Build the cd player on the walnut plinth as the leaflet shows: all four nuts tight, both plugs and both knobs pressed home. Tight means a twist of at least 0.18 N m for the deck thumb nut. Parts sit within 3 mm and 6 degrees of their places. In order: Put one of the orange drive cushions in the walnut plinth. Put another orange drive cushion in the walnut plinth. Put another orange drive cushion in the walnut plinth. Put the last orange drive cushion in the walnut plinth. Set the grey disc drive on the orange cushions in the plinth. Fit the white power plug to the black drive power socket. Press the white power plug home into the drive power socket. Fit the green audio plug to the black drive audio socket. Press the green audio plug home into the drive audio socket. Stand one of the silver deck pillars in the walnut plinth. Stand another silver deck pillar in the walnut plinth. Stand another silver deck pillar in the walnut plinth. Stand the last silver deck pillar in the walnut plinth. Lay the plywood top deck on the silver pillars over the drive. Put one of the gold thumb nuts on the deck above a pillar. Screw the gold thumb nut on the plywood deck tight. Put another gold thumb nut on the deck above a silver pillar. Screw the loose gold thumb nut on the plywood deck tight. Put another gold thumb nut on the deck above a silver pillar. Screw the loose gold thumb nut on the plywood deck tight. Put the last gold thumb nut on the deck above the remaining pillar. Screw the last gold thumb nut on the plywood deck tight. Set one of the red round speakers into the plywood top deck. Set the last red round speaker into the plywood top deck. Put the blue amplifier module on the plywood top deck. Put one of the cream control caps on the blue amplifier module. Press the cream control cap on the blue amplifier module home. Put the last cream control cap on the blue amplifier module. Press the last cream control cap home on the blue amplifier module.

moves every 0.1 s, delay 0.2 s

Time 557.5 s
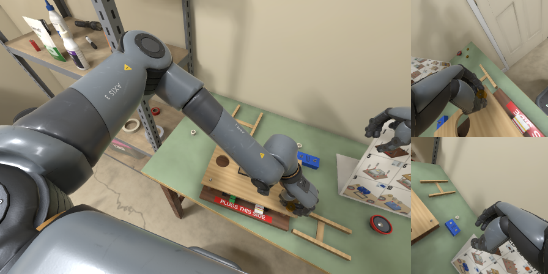C553 R611598323500600500506500600030t517524623i526570624m506570625r487540567e625535211 L564642294501600500415501553016t517469623i525435625m506439624r487458557e469550330

L499502500500525501500e500537496
L499502501500530501500
L499502501500541501500
L499501500500551501500
L499501500500555501500e546510476
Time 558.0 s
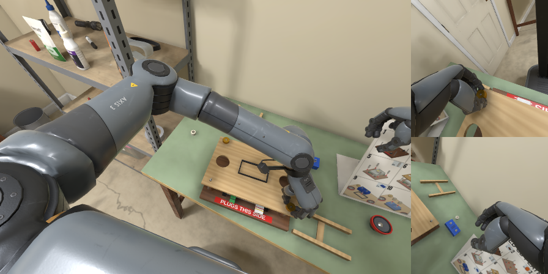C553 R611598323500600500506500600030t517524623i526570624m506570625r487540567e625535210 L564642294501600500452501588016t517469623i525435625m506439624r487458557e472562328

L499501500501555501500t500485496r500499499
L499501500501555500500t501484495e546498469
L498501501501547500500t501483495i499512496
L499501501501526501500
hold
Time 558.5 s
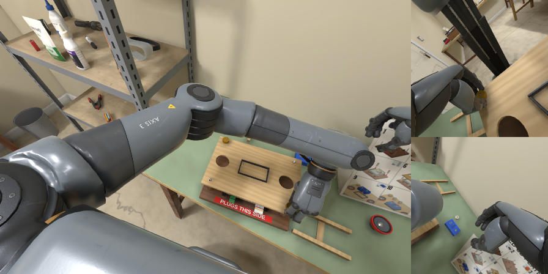C553 R610597323500600500506500600030t517524623i526570624m506570625r487540567e625535211 L564642293501600499548501588016t517470623i525436625m506439624r486457556e494567316

hold
hold
L499500500t501489497i500507498m500504498
L500499500t500498500i500501500m500501500
Lt500501500i500499500m500499500
